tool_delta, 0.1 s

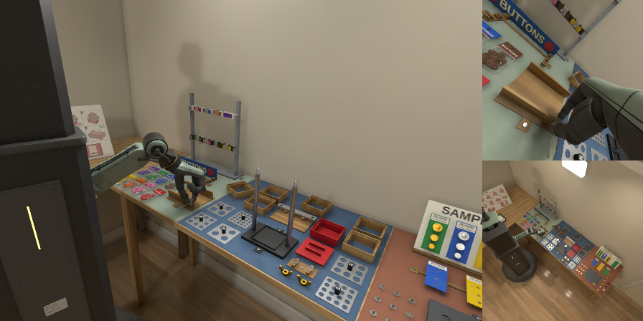R -168 507 891, 10 99 -10, 70 0 72, 2, tips 19 41 149, 21 70 150, 8 53 90, -13 48 80. Base. Camera 552, 2 36 93, 100 -4 0

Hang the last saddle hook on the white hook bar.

R500500500500500500498t501505498i501495498m500500499r500501500 B500500500
